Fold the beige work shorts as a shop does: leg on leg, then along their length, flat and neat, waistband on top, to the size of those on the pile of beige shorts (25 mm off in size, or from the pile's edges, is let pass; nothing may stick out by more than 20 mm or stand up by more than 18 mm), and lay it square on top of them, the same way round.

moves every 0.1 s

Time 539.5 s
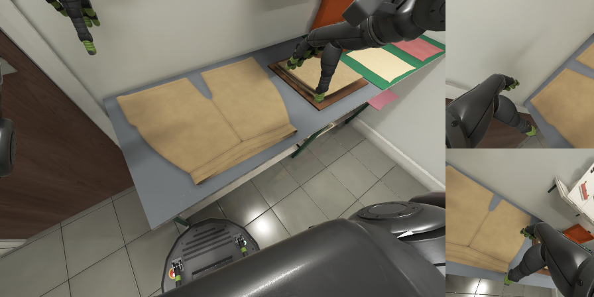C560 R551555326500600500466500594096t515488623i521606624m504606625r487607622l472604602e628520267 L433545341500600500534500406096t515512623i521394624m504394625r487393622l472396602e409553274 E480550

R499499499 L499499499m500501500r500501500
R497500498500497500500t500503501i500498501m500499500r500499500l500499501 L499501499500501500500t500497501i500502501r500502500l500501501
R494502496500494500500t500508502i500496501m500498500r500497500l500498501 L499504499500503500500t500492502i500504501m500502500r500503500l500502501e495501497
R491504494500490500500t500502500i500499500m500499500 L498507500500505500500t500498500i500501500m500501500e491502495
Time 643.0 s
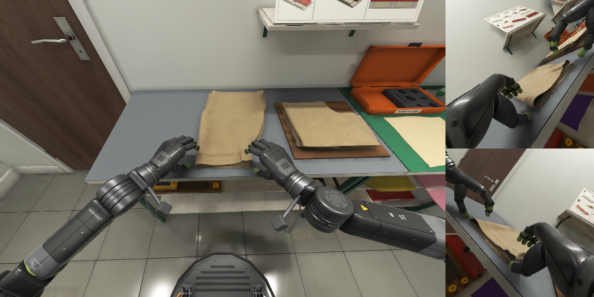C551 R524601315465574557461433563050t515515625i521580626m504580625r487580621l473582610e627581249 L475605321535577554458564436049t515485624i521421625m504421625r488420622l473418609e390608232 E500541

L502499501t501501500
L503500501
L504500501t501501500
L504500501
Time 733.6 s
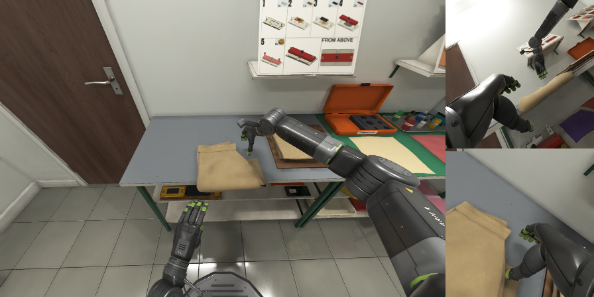C544 R526625379485599492485506599085t515497625i521597625m504597625r487597622l473595607e589576298 L483639302525547585487588455087t514504624i521402626m504402625r487402621l472402606e428622186 E500541

R474496498491501493500
R473497498492501493500t500499500i500501500m500502500r500502500
R472498498492500493500
R473498498492500494500t500499500i500501500l500502499
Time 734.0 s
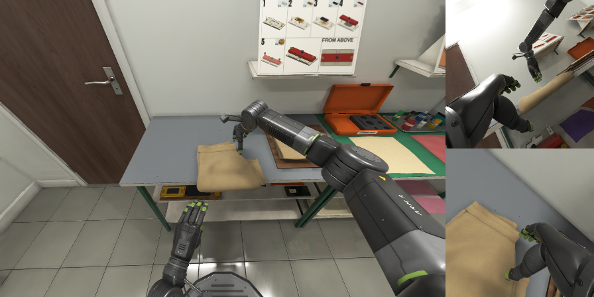C544 R516624378495598480487519597088t515495624i521598625m504598625r487599622l472597606e576573304 L483639302525547585487588455087t514504624i521402626m504402625r487402621l472402606e428622186 E500541

R473498497493500494500
R473499497494500494500t500499500i500501500m500501500l500502499
R474499497495500495500
R477499497495500496500
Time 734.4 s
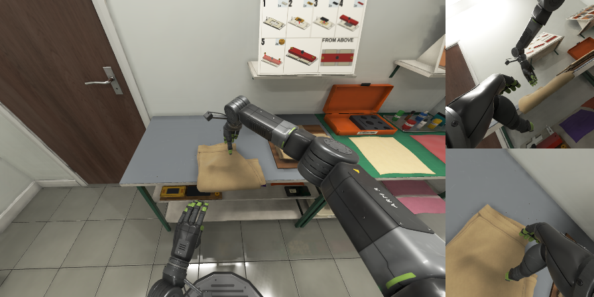C544 R506624376502596471489529595090t515494624i521599625m504599625r487599622l473598606e561570307 L483639302525547585487588455087t514504624i521402626m504402625r487402621l472402606e428622186 E500541

R487499498497500497500
R495499499
Rr500501500
hold
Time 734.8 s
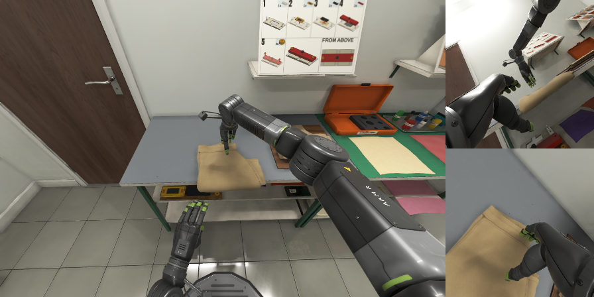C544 R503624376504595470489531595090t515494624i521599625m504599625r487599622l473598606e555568307 L483639302525547585487588455087t514504624i521402626m504402625r487402621l472402606e428622186 E500541

hold
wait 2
R501500501
hold
R501499500
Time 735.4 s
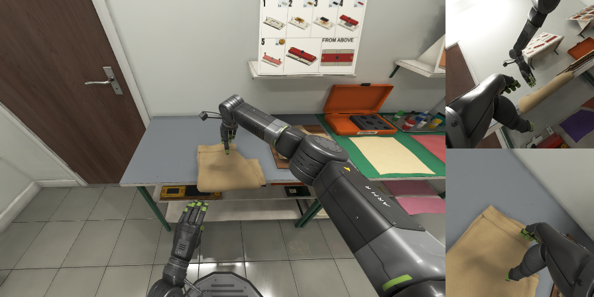C544 R504624376504595470489531595090t515494624i521599625m504599625r487600622l473598606e555569307 L483639302525547585487588455087t514504624i521402626m504402625r487402621l472402606e428622186 E500541

hold
hold
hold
B504500500
B516500500
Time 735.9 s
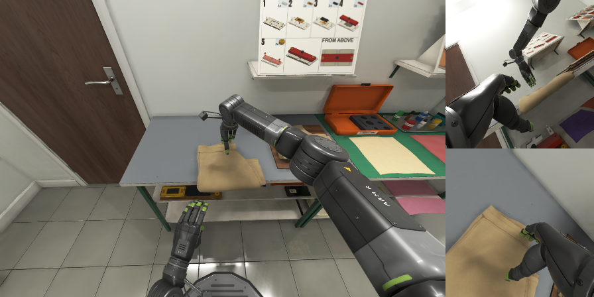C544 R504623376504595470489530595090t515494624i521599625m504599625r487600622l473598606e555569308 L483639303525547585487588455087t514504624i521402626m504402625r487402621l472402606e428622187 E500541

B531500500
B541500500
B542500500
B535500500
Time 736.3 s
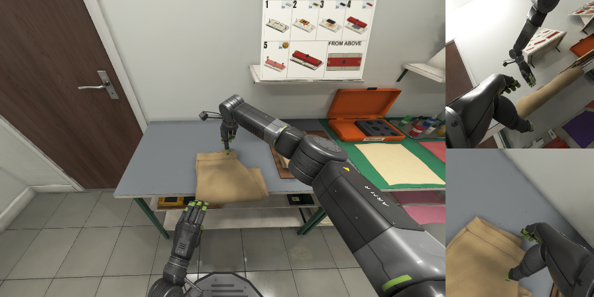C544 R504624376504595469489531594090t515494624i521599625m504599625r487600622l473598606e555568306 L483639303525547584487588454087t514504624i521402626m504402625r487402621l472402606e428622186 E500541

B519500500
hold
hold
hold
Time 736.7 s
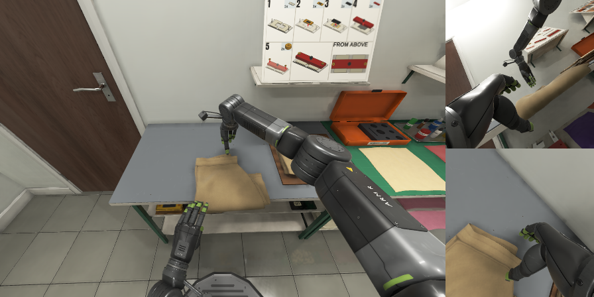C544 R504623376504595470489530595090t515494624i521599625m504599625r487600622l473598606e556568307 L483639302525547585487588455087t514504624i521402626m504402625r487402621l472402606e428621185 E500541

hold
L500501505
hold
hold
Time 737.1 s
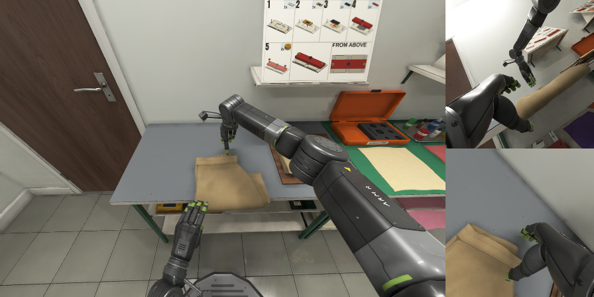C544 R504624376504595469489531595090t515494624i521599625m504599625r487600622l473598606e555568307 L483639302525547585487588455087t514504624i521402626m504402625r487402621l472402606e428622186 E500541

hold
R500502499
R500506499
R500510499
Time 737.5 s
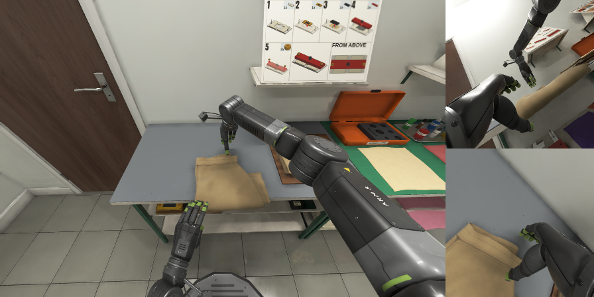C544 R503625376504595470489531595090t515494624i521599625m504599625r487600622l473598606e555569307 L483639302525547585487588455087t514504624i521402626m504402625r487402621l472402606e428622186 E500541

R501510499
R501511498
R500511497
R500511496
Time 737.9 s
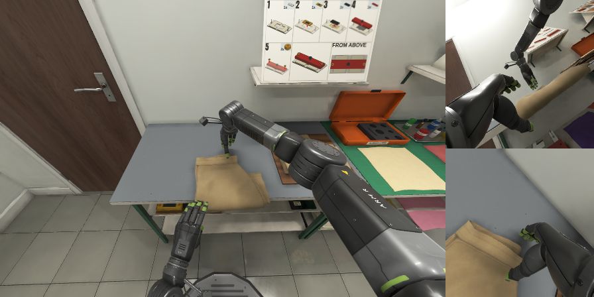C544 R504630375504595470489531595090t515494624i521599625m504599625r487600622l473598606e555572306 L483639302525547585487588455087t514504624i521402626m504402625r487402621l472402606e428622186 E500541

R500511497
R501511497
R500510496
R500509496
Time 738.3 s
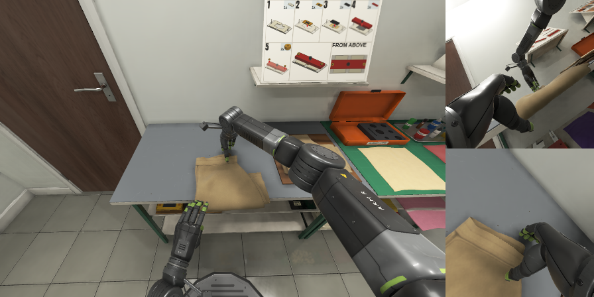C544 R503634374504595470489531595090t515494624i521599625m504599625r487600622l473598606e556574306 L483639302525547585487588455087t514504624i521402626m504402625r487402621l472402606e428622186 E500541

R501507496
R501504496
R501501496
R500500496
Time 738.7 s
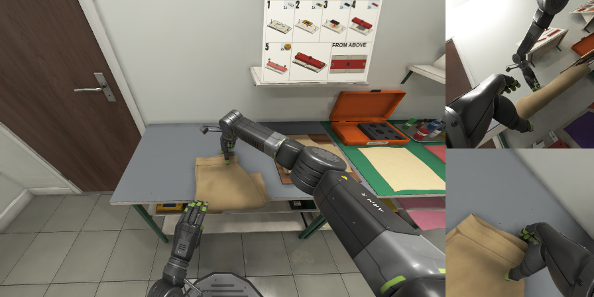C544 R504636372504595470489530595090t515494624i521599625m504599625r487600622l473598606e557576305 L483639302525547585487588455087t514504624i521402626m504402625r487402621l472402606e428622186 E500541

R501499495
R501499495
R501499495
R500500495
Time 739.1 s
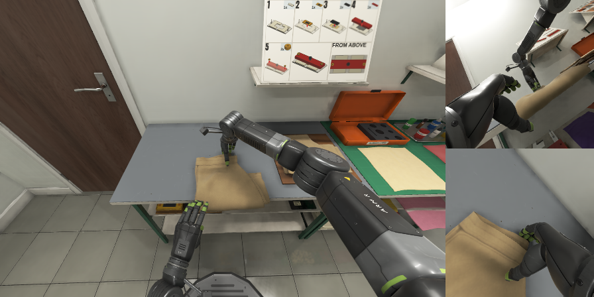C544 R504636371504595470489530595090t515494624i521599625m504599625r487600622l473598606e559576305 L483639302525547585487588455087t514504624i521402626m504402625r487402621l472402606e428622186 E500541

R501500495
R501499494
R501499494
R501499494
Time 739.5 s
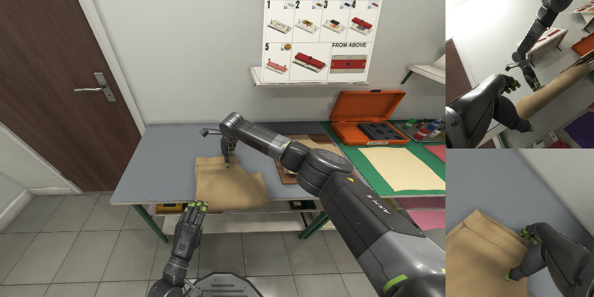C544 R504636368504595470489530595090t515494624i521599625m504599625r487600622l473598606e561577305 L483639302525547585487588455087t514504624i521402626m504402625r487402621l472402606e428622186 E500541

R501500494
R500499495
R500499495
R501499495
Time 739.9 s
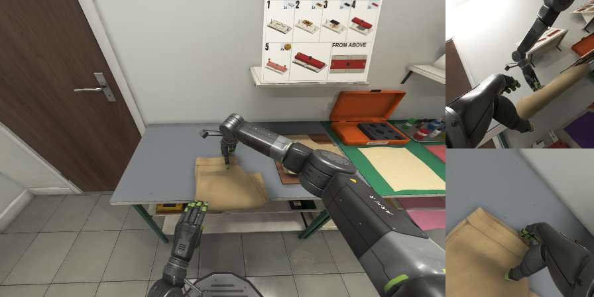C544 R504636366504595470489530595090t515494624i521600625m504599625r487600622l473598606e563578304 L483639302525547585487588455087t514504624i521402626m504402625r487402621l472402606e428622186 E500541

R501500495
R501500495
R501500496
Ri500499500r501499500
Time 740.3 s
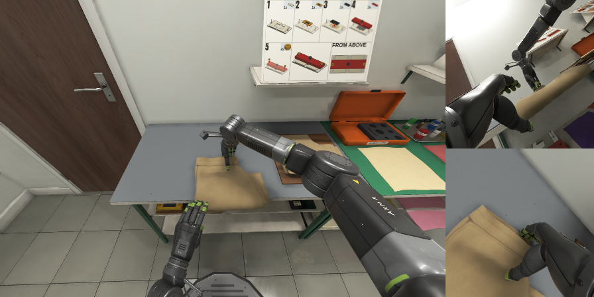C544 R504636365504595470489530595090t515494624i521600625m504600625r487600622l473598606e565578304 L483639302525547585487588455087t514504624i521402626m504402625r487402621l472402606e428622186 E500541

hold
R500499499
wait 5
R500492502
R500485505
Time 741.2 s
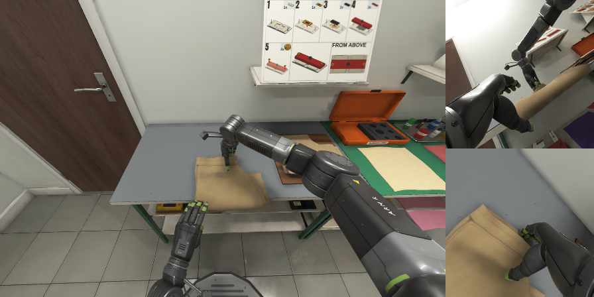C544 R504636365504595470489531595090t515494624i521599625m504600625r488600621l473598606e565578304 L483639302525547585487588455087t514504624i521402626m504402625r487402621l472402606e428622186 E500541

R500481505e499487504
R500481504
R501482501503499500500
R502484498505499501500
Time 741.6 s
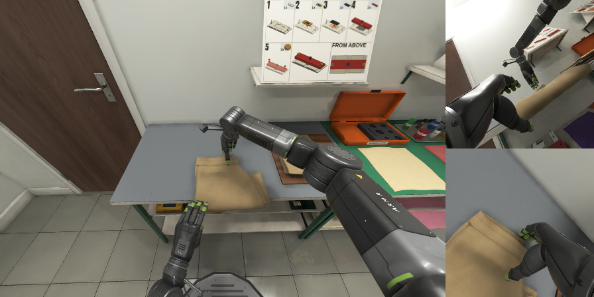C544 R504629366504596471489529595090t515494624i521599625m504600625r488600621l473598606e565574305 L483639302525547585487588455087t514504624i521402626m504402625r487402621l472402606e428622186 E500541

R504485495507499501500
R505485493508498502500
R506486490508498502500
R507486488508498502500
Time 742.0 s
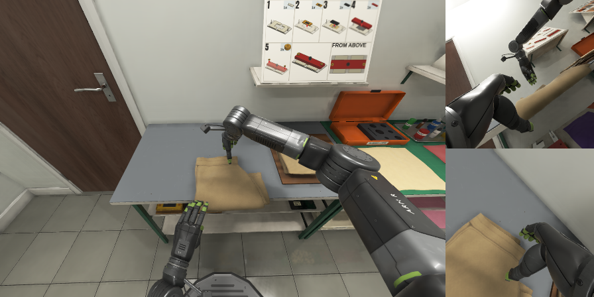C544 R506623364502598481486519597090t515494624i521599625m504600625r488600621l473598606e574573304 L483639302525547585487588455087t514504624i521402626m504402625r487402621l472402606e428622186 E500541

R509486486508498501500
R510487485508498501500
R511488483509498501500
R511489482509498502500
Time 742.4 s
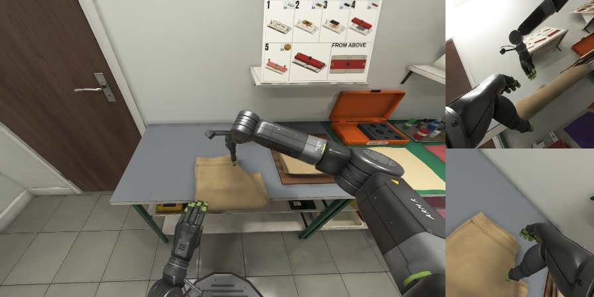C544 R510618359501600494483506598090t515494624i521599625m504600625r488599621l473598606e584573301 L483639302525547585487588455087t514504624i521402626m504402625r487402621l472402606e428622186 E500541

R511491481509498502500
R510493481509498502500e524500489
R510496482509498501500
R509497482510498501500t500501500i500499500
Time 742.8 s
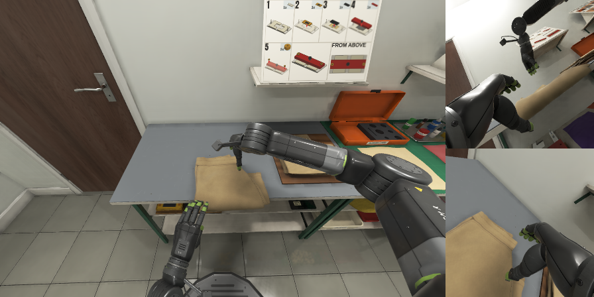C544 R514615352498600507481492598090t515494624i521599625m504600625r488599621l473598606e594574297 L483639302525547585487588455087t514504624i521402626m504402625r487402621l472402606e428622186 E500541

R508498481510498502500m500499500
R508499480510498503500
R509499479510498503500i500501500
R509499479510498502500
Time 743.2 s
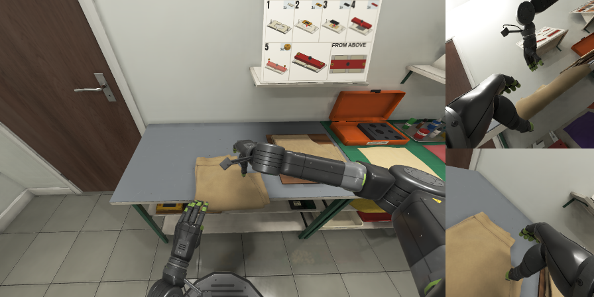C544 R517614344494597522478477595088t515495624i521598625m504599625r488599621l473598606e602577290 L483639302525547585487588455087t514504624i521402626m504402625r487402621l472402606e428622186 E500541

R508499478510499502500
R508500477510499503500
R507500477510498503500e517506482
R507500477510498502500
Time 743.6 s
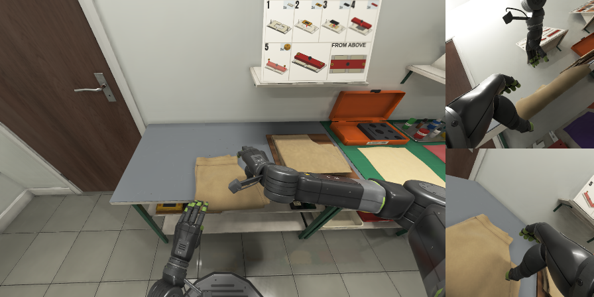C544 R520614335490593536478463590089t515495624i521599625m504599625r488599621l473598606e609581283 L483639303525547585487588455087t514504624i521402626m504402625r487402621l472402606e428622186 E500541

R507500477510498502500
R507501478510498502500i500499500
R507501478510498503500
R506501478510498503500
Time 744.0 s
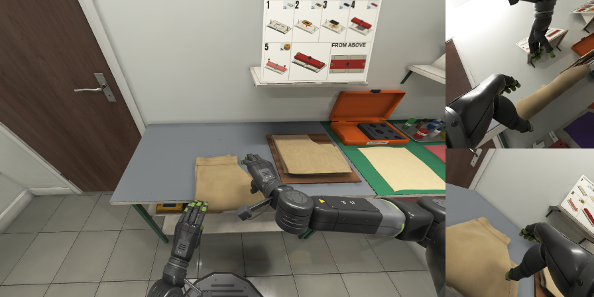C544 R523613327486586548477450583088t515495624i521598625m504599625r488599621l473598606e615584275 L483639303525547585487588455087t514504624i521402626m504402625r487402621l472402606e428622186 E500541

R506501479510499503500
R506501480510499503500e511506480
R506504479510498502500
R506506479510498502500
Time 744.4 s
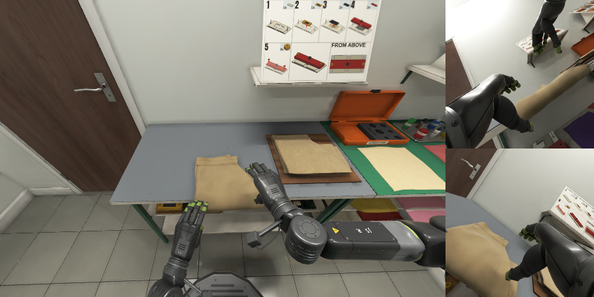C544 R526614318482578560477437575088t515495624i521598625m504599625r488599621l473598606e619587267 L483639303525547585487588455087t514504624i521402626m504402625r487402621l472402606e428622186 E500541

R506509478509498503500
R505511479509499503500
R504513481509499503500
R504514483509498503500r500499500l500501500
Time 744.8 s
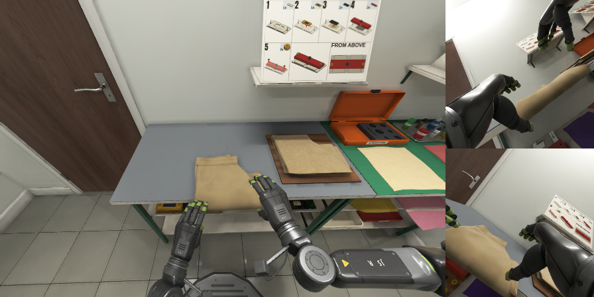C544 R528618310477569569479427565088t515495624i521598625m504599625r488599621l473598606e622591257 L483639303525547585487588455087t514504624i521402626m504402625r487402621l472402606e428622187 E500541

R503515486509498503500
R502515489508498503500
R501516492507499502500e498507495
R500516495507499502500
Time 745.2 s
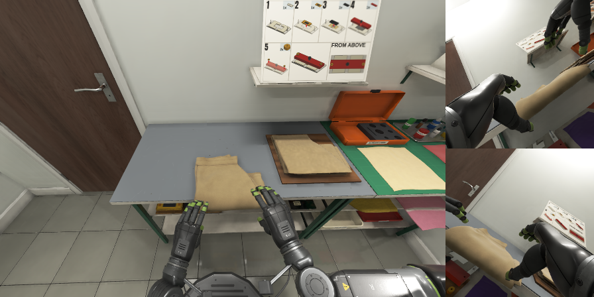C544 R529623305473559576480420556088t515495624i521598625m504599625r488599621l472599605e623593252 L483639303525547585487588455087t514504624i521402626m504402625r487402621l472402606e428622187 E500541

R499518497506500502500
R499520498505500502500
R500521498505500502500
R500522499505500502500
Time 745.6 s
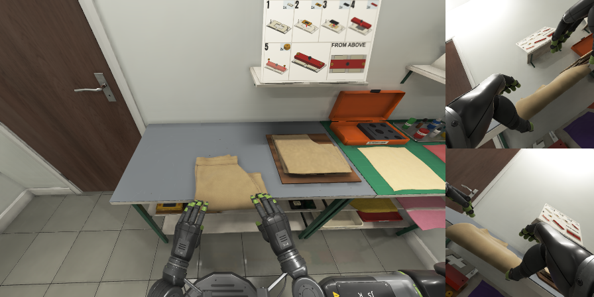C544 R529631304471552580483415549088t515495624i521598625m504599625r488599621l472599605e620598251 L483639303525547585487588455087t514504624i521402626m504402625r487402621l472402606e428622187 E500541

R500523500505500501500
R499520500504500501500
R499512501
hold
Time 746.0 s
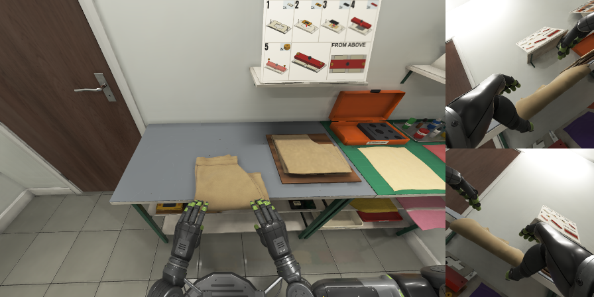C544 R529638304470547583484412544088t515495624i521598625m504599625r488599621l472599605e617602251 L483639303525547585487588455087t514504624i521402626m504402625r487402621l472402606e428622186 E500541

hold
R500500500
hold
R499501503 L500501504
R498502509e497500507 L501502508
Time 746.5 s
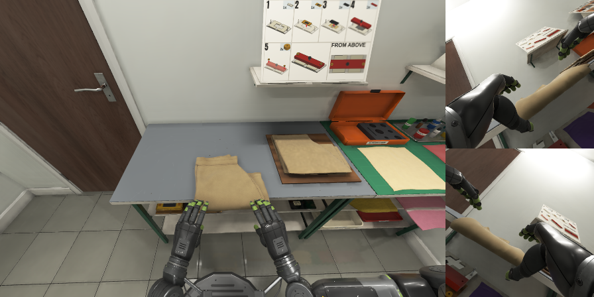C544 R529639304470547583484412544088t515495624i521598625m504599625r488599621l472599605e617602251 L483639304525547585487588455087t514504624i521402626m504402625r487402621l472402606e428622187 E500541

R497503513 L502503512
R497504514 L502504513
R497504514 L501504513
R497502513 L501502513
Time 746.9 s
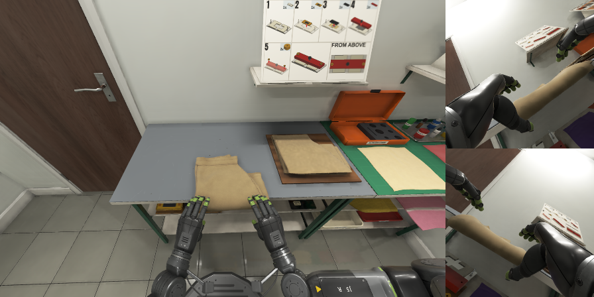C544 R528640309470547583484412544088t515495624i521598625m504599625r488599621l472599605e615603253 L484641308525547585487588455087t514504624i521402626m504402625r487402621l472402606e430624191 E500541

R498502513 L501501513
R498501513 L500501512
R498500513t500501500m500499500 L500501512
R499500512 L499500512
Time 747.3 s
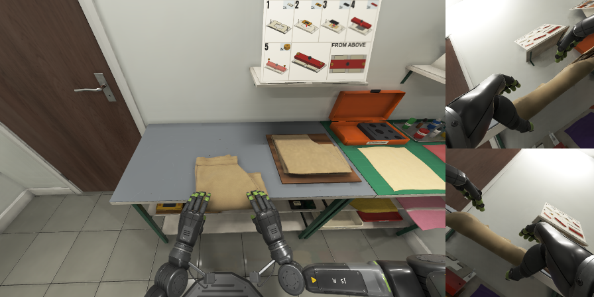C544 R527641314470547583484412544087t515496625i521598625m504598625r488599621l472599605e614603255 L484641313525547585487588455087t514504624i521402626m504402625r487402621l472402606e431626195 E500541

R499500511t500502500i500498500r500499500l500499500 L499500512t501499500i500501500m500501500r501500500
R499500511t500501500i500499500 L499500511
R499500511t500502500i500498500m500499500l500499501 L499500511t500497500r500501500l500501500
R500500511t500500499i500500501 L499500511t500499500i500501500
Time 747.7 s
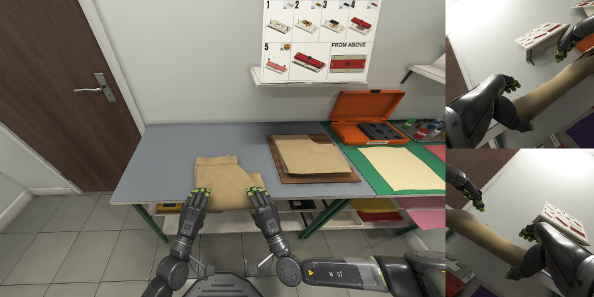C544 R527641318470547583484412544084t515498625i521596625m504597625r488598621l472598606e614603257 L484641317525547585487588455084t515502624i521403626m504403625r488402621l472403606e432628198 E500541

R500499511t500502500i500498500r500498500 L499500511t500497500m500501500r500502500l500501500
R500499511t500499500i500499500m500499500 L499500510t500501500i500501500
R499499508t500502500i500497499m500496500r500496500l500498501 L499498508t500499500r500504500l501503502
R500498504t500507500i500500501m500498500r500495500l500496502 L499497505t500493501i500503500m500502500r500505500l501504502
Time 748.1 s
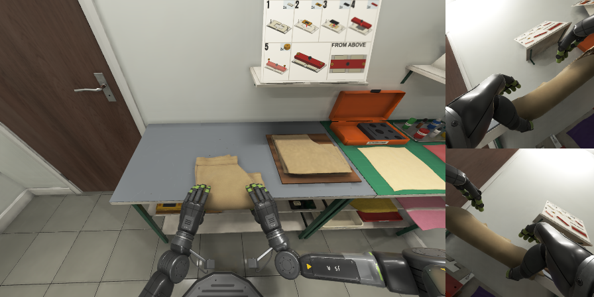C544 R527641322470547583484412544080t515499624i521594625m504595625r488595621l472596606e613603258 L484641320525547585487588455083t515502624i521404626m504404625r488405621l472404607e433629201 E500541

R500497501t500502500i500499500m500498500r500498500l499500500 L499497502t500497500i500501500r500503500
R500496500t500501500i500499500r499496500l500497501 L499496500t500496500i500504500m500505500r500503500l500502501
R500496501t500506501i500495500m500497500r499496500l500496502 L499496500t500496500i500504500m500505500r500504500l500503501
R500496501t500503500i500500499m500498500r500498500l500498501 L499497501t500494500m500505500
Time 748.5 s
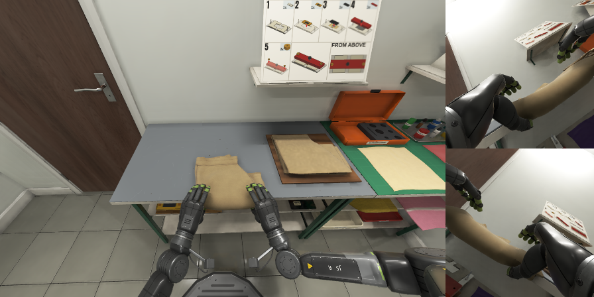C544 R528640322470547583484412544073t515504625i521591626m504593625r487590621l473591609e614602258 L484639320525547585487588455074t515498624i521409626m504409625r488410621l473409608e433629201 E500541

R500497501t500504500i500496500m500495500r500495500l500497501 L499498501t500495500i500504500m500505500r500505500l500505501
R500498500t500502500i500496500m500495500r500496500 L499498500t500495500i500504500m500505500
R500498500t500504500i500495500m500495500r500495500l500495501 L499498500t500495500i500504500m500505500r500505500l500504500
R500498500i500496500m500495500r500497500l500496500e500497503 L499498500t499495500i500504500m500504500
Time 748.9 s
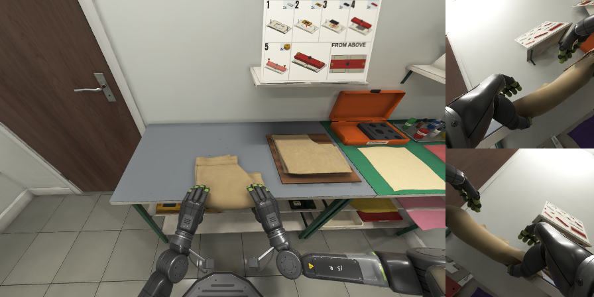C544 R528639321470547583484412544065t515507625i521587625m504587625r487585621l473586610e614602258 L484639320525547585487588455064t516493624i521413626m504415625r488415621l473414609e433629200 E500541

R500498500t500503500i500496500m500495500r500495500 L499498500t499495500i500504500m500505500r500505500l500504500
Rt499503500i500495500m500495500l500497499 Lt500495500i500504500m500504500
Rt499504500i500495500m500495500l500498500 L499499501t500495500i500504500m500503500
Ri500495500m500495500r500496500l500496500 Lt500495500i500502500m500501500r500504500l500504500
